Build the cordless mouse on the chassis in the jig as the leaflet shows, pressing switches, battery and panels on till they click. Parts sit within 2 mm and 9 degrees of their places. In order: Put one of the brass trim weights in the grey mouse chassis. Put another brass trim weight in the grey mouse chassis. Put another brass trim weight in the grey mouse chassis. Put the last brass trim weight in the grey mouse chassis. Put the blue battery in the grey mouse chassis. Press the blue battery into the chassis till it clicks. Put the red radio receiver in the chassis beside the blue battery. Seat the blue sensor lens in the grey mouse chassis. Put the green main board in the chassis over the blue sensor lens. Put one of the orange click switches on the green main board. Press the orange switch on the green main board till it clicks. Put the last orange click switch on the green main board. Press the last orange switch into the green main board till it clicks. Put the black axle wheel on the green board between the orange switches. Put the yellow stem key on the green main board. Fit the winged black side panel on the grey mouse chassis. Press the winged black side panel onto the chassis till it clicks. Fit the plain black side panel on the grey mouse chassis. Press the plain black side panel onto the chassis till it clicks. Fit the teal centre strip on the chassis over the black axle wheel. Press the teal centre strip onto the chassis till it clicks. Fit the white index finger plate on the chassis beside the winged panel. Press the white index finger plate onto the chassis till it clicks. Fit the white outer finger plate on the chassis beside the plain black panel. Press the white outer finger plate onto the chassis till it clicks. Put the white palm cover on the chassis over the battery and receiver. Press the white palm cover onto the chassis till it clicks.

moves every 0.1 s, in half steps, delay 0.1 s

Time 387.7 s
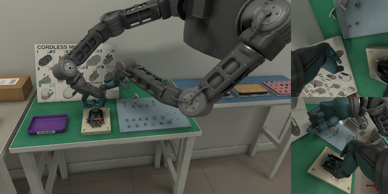C530 R450631453499600503598500521013t517527607i517567608m507543574r490541566e462551516 L449625486414551502471454416002t515466625i516440625m506456574r490459566e547591406

hold
hold
R499500502
hold
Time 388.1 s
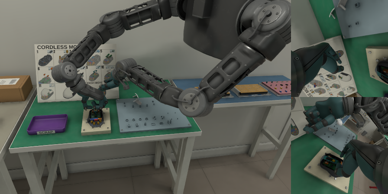C530 R451631450498600506597500522013t517527607i517567608m507543574r490541566e462551512 L449625486414551502471454416002t515466625i516440625m506456574r490459566e547591406

R499504502500502500500
R498514511499502502500
R497522512
R497528508
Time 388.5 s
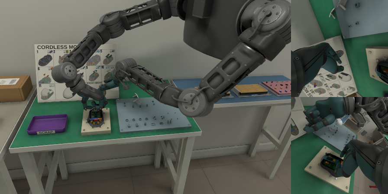C530 R450631450498600506598501522013t517527607i517567608m507543574r490541566e463551512 L449625486414551501471454416002t515466625i516440625m506456574r490459566e547591406

R500524500
hold
hold
hold
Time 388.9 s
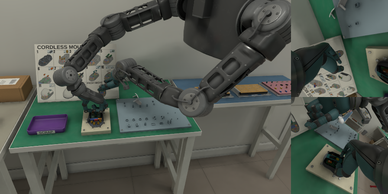C530 R450636451498600506598501522013t517527607i517567608m507543574r490541566e463553512 L450625486414551501471454416002t515466625i516440625m506456574r490459566e547591406

hold
Rt500505500i500495500
hold
hold
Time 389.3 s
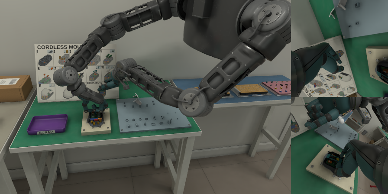C530 R450636451497600506598501522010t517529607i518565608m507543574r490541566e463553512 L449625486414551501471454416002t515466625i516440625m506456574r490459566e547591406

Rt500502500i501495500
Ri501495500
Rt500501500i501495500
Rt500503500i500501500
Rt500500499i500499499
